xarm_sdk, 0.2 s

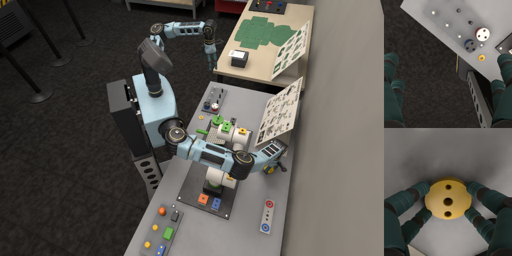R 546 -329 757, 0 0 -100, -98 -18 0, 41, tips 19 -28 131, 19 29 131, -19 29 131, -19 -29 131. L 438 325 1061, 0 0 -100, 0 -100 0, 112, tips 19 66 131, 19 -66 131, -19 -66 131, -19 66 131. Base. Camera 18 -739 1896, 15 59 -80, 95 -32 -6
right.set_servo_cartesian([546.3, -329.0, 757.0, 180.0, -0.1, -79.6])
right.set_gripper_position(315)
right.move_thumb(18.9, -28.5, 130.6)
right.move_index(18.6, 29.1, 131.0)
right.move_middle(-18.6, 29.3, 131.0)
right.move_ring(-18.6, -29.1, 130.8)
left.set_servo_cartesian([438.3, 325.4, 1061.2, 179.9, 0.1, 0.0])
left.set_gripper_position(850)
left.move_thumb(18.6, 66.1, 131.0)
left.move_index(18.6, -66.1, 131.0)
left.move_middle(-18.6, -66.1, 131.0)
left.move_ring(-18.6, 66.1, 131.0)
base.move(0.0, 0.0, 0.0)

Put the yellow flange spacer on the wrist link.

right.set_servo_cartesian([546.5, -328.7, 769.2, 180.2, -0.2, -79.8])
right.set_gripper_position(201)
right.move_thumb(18.6, -19.3, 128.7)
right.move_index(18.6, 13.5, 127.4)
right.move_middle(-18.6, 13.6, 127.4)
right.move_ring(-18.6, -14.1, 127.3)
left.set_servo_cartesian([438.3, 325.5, 1061.2, 179.9, 0.1, 0.0])
base.move(0.1, 0.1, 0.0)
